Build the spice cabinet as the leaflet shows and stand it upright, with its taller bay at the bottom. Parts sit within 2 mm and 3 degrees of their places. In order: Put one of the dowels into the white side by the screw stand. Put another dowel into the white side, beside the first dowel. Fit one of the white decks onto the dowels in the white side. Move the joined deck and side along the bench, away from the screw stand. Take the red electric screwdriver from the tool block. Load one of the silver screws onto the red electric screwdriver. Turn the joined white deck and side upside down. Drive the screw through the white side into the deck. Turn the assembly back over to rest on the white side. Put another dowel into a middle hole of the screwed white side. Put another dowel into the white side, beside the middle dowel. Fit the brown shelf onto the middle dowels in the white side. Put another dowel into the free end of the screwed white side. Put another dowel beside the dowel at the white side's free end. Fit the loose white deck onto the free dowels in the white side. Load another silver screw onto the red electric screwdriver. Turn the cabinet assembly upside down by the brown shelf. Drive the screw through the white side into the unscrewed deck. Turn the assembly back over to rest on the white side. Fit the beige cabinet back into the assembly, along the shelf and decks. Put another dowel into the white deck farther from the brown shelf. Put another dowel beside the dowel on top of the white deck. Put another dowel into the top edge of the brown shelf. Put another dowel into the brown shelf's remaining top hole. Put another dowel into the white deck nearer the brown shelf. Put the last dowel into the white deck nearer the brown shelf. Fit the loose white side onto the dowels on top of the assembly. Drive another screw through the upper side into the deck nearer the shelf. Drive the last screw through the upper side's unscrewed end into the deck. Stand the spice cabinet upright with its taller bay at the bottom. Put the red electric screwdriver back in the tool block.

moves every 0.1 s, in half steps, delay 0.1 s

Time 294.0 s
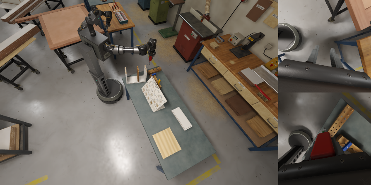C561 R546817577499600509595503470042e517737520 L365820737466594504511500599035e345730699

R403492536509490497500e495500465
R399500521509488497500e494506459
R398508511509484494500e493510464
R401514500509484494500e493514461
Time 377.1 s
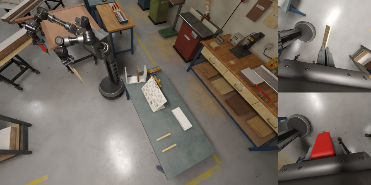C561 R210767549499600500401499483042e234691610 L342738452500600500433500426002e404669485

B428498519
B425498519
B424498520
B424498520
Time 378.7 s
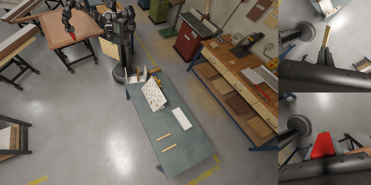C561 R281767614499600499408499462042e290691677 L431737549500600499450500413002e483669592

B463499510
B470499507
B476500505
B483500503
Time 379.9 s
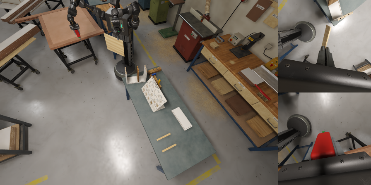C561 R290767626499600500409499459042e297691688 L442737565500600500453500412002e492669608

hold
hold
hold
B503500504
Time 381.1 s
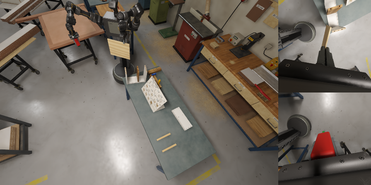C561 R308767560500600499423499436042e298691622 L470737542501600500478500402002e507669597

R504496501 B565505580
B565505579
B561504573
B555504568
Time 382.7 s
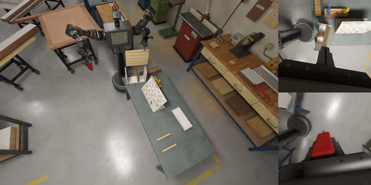C561 R364767477500600499453499412042e331691530 L521738522500600500517500402002e534669587

hold
hold
hold
L492500469501500496500 B500500500
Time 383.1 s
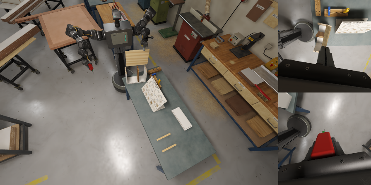C561 R364767477500600499453499412042e331691530 L520737523501600500517500402002e534669587

L483506440503500490500
L477532430503500488500
L478560442503498490500
L488568468
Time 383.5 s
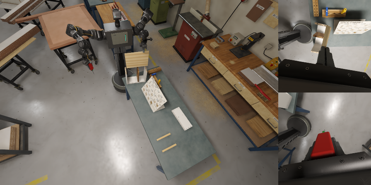C561 R364767477500600499453499412042e331691530 L518741513507600502518501402002e523673575

L499558489498500499500
L507546504
L504540507
L499524504
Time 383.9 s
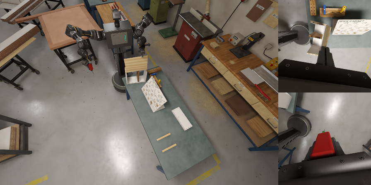C561 R364767477500600499453499412042e331691530 L517754510508600501518500402002e528678571

hold
hold
hold
L503498505500500500500
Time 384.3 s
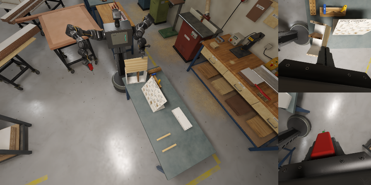C561 R363767477500600499453499412042e331691530 L516755509508600501518500402002e529678570

hold
hold
L503498503
L503498503
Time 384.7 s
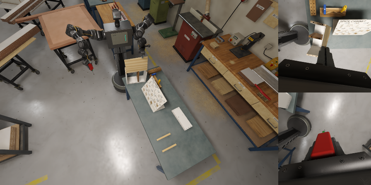C561 R364767477500600499453499412042e331691530 L517755510508600501518500402002e529678570

hold
hold
hold
L498518501500500500500
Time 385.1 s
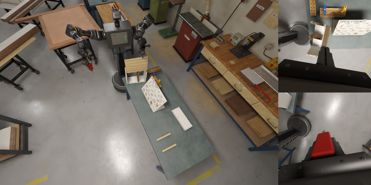C561 R364767477500600499453499412042e331691530 L517755510508600502518500402002e530678571

L494536498
L494540498e506514487
L494526498500500500500e502508492
L492512500
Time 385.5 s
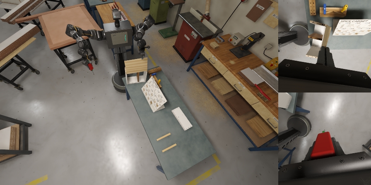C561 R364767477500600499453499412042e331691530 L516762509509600502518500402002e531681569

L491504502
L493498504
L494498507
L496498507
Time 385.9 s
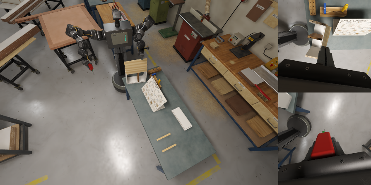C561 R364767477500600499453499412042e331691530 L515762510510599502518500402002e530681568

L498498508
L498498508
L497498510
L497498510
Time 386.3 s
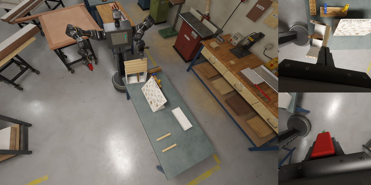C561 R364767477500600499453499412042e331691530 L515762511510599502518500402002e531680569

L498498508
L497500503
L494500498
L494500492
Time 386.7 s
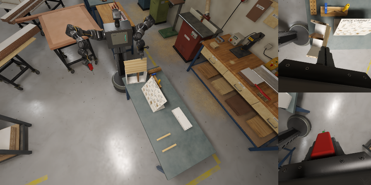C561 R364767477500600499453499412042e331691530 L514762512509600501518499402002e532680569

L495498488
hold
hold
hold
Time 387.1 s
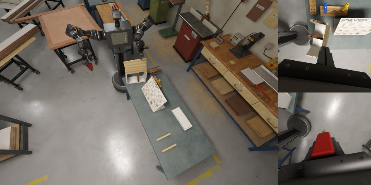C561 R364767477500600499453499412042e331691530 L513762510510599502518500402002e530681568

hold
hold
L500498500
L497498497
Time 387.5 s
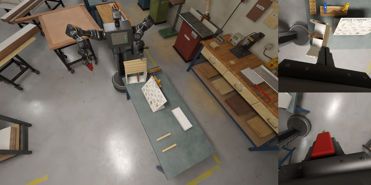C561 R364767477500600499453499412042e331691530 L514762510510600502518500402002e530681568

L495498497
hold
hold
hold
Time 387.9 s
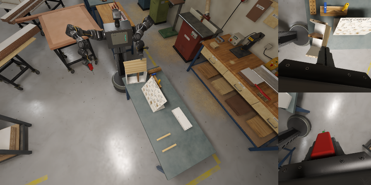C561 R364767477500600499453499412042e331691530 L513762509510599502518500402002e529681567

L502504501498502506500
L506508500497502510500
L511512499497502510500
L513512499497502510500
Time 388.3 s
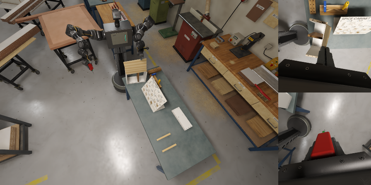C561 R364767477500600499453499412042e331691530 L514763509507600501517500401002e532682568

L510508501498502508500
L506504502
L503504505499498504500
L500504506
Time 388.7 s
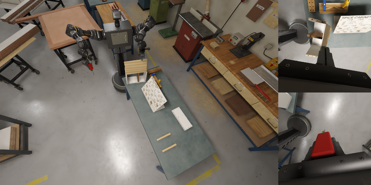C561 R364767477500600499453499412042e331691530 L515764510505600500516499401002e535683568

L500504506499496504500
L502506509501494504500
L502506509
L502506509501494502500
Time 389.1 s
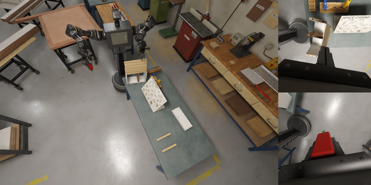C561 R364767477500600499453499412042e331691530 L515764511504600500517499402002e537683569

L501506502
L503506497501498502500
L504506493501500504500
L504506493499502504500
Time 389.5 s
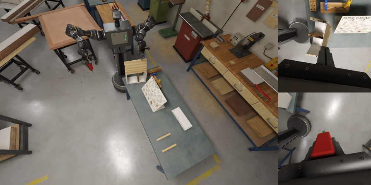C561 R364767477500600499453499412042e331691530 L515764510503600500518500402002e536683569

L504506493499504502500
L505506495499504502500
L504508499499502502500
L503508505499498502500
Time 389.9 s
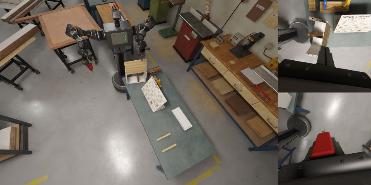C561 R364767477500600499453499412042e331691530 L515764509503600500517500401002e536683568

L502508509499496502500
L504508509499496504500
L511510505
L518510501501500504500
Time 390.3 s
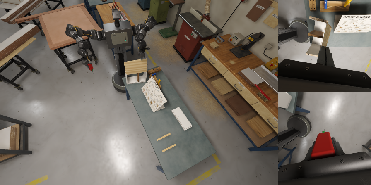C561 R363767477500600499453499412042e331691530 L515765511502600499518499402002e538683570

L518512501501500502500
L515512500
hold
hold
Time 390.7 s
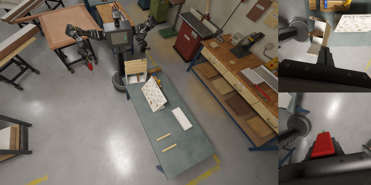C561 R363767477500600499453499412042e331691530 L516764510501600499517499402002e539684570

L494506498501500496500
L478500496502500494500
L472492497502500494500
L478486498502498494500
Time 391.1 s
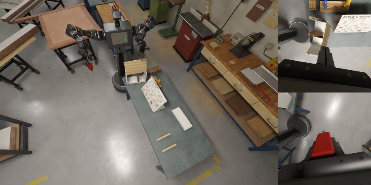C561 R364767477500600499453499412042e331691530 L513764510505600501518500402002e534683568

L485488500
hold
L498498501
Le501496504
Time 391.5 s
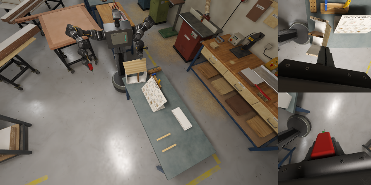C561 R364767477500600499453499412042e331691530 L511763510507600501518500402002e531682567

hold
hold
hold
L499488502
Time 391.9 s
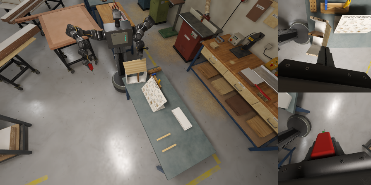C561 R364767477500600499453499412042e331691530 L511763510507600501518500402002e531681568

L502478501
L504472501
L506474502
L512480501
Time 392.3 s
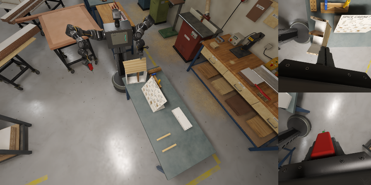C561 R364767477500600499453499412042e331691530 L512759510506600501518500402002e530680569

L516482500
L520484501501500498500
L522486502
hold
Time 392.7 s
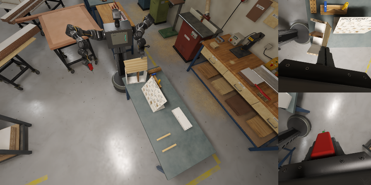C561 R364767477500600499453499412042e331691530 L516755510507600501518500402002e529678570

L506496502
hold
hold
L500506500498500506500
L502512501497500510500
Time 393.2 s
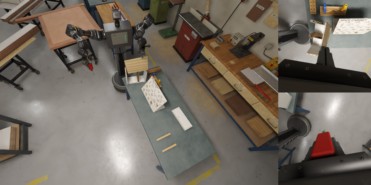C561 R364767477500600499453499412042e331691530 L516756509506600501518500402002e530679571

L504512501
L503506503
L499508502
L498514501
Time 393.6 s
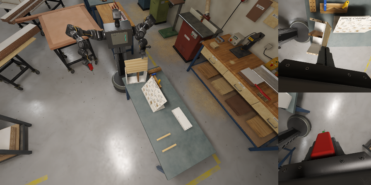C561 R364767477500600499453499412042e331691530 L517758510503600500518500402002e534680571

L496520501
L496520501
L494512500
L494504500
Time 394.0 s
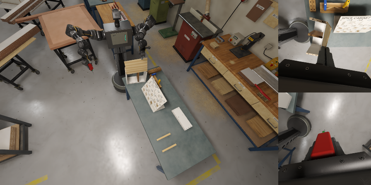C561 R364767477500600499453499412042e331691530 L516761509503600500518500402002e535682570

L493498502
L494498507
L495498509
L497498510
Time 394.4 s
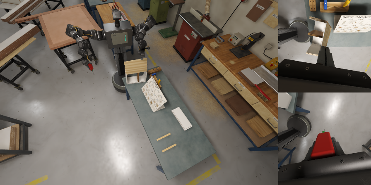C561 R364767477500600499453499412042e331691530 L515762510503600500518500402002e535682570

L497498510
L499498510
L499500510499500502500
L497498510
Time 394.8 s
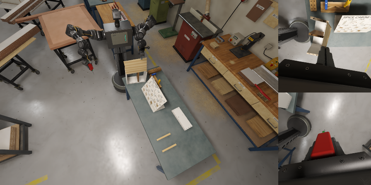C561 R364767477500600499453499412042e331691530 L514762511503600500518499402002e536682571

L495498503
L495498497
L494500490
L497500487
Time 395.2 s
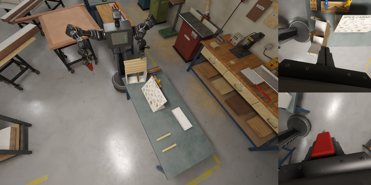C561 R364767477500600499453499412042e331691530 L514762511502600500518499402002e536682570

L498498491
hold
L500498500
hold
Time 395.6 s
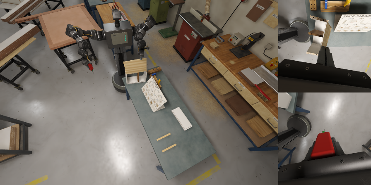C561 R364767477500600499453499412042e331691530 L513762510503600500518500402002e534682569

hold
L504504499499500504500
L509510498498502508500
L513512499497502510500
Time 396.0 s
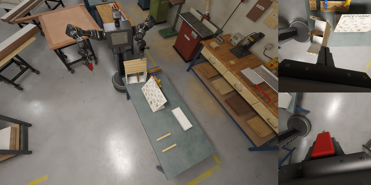C561 R364767477500600499453499412042e331691530 L514762510502600500518500402002e536683569

L513510499497502510500
L508506500
L504504501498500506500
L501502504
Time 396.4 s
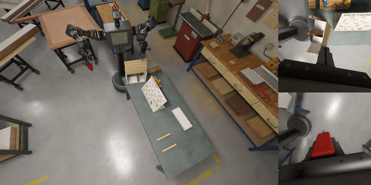C561 R364767477500600499453499412042e331691530 L516764509498600499516500401002e539684570

L500502508499496504500
L500502508
L500502508499494504500
L500504506
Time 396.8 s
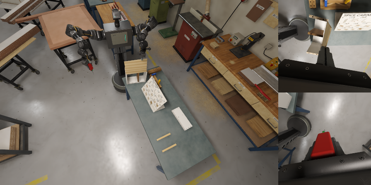C561 R364767477500600499453499412042e331691530 L516764510498600499517499402002e541684571

L500504506
L499504502
L501504498
L502504492501500504500
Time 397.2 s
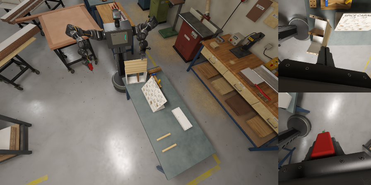C561 R364767477500600499453499412042e331691530 L516764511497600498518499402002e541684571

L502504492501502504500
L503506490499504504500
L502506492e497500497
L502506499
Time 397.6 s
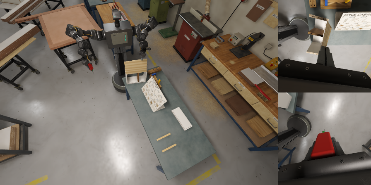C561 R364767477500600499453499412042e331691530 L516764510497600499517499401002e540685570

L501506504499498504500
L502506509
L502508509499496504500
L509508505
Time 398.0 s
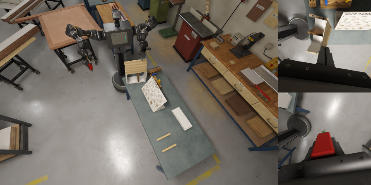C561 R364767477500600499453499412042e331691530 L515764510496600498518499402002e542684571

L516510502501500502500
L516510500501500502500
hold
hold
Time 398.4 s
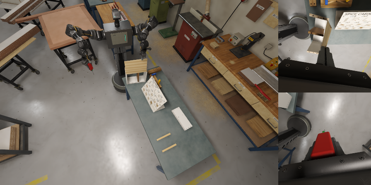C561 R363767477500600499453499412042e331691530 L516764511494600498518499402002e543685572

hold
L499504498
L488496497501500498500
L483490495501500496500
